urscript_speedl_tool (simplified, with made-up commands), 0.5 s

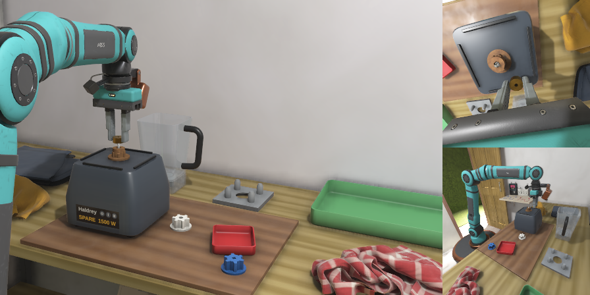R -245 328 1211, 0 100 0, -94 0 34, 27. Camera 539, 1 28 96, 100 -3 0

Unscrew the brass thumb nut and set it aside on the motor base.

speedl(in_tool([0.000, 0.001, 0.034, 0.00, 0.01, 0.01]), a=5)
rq_move(205)
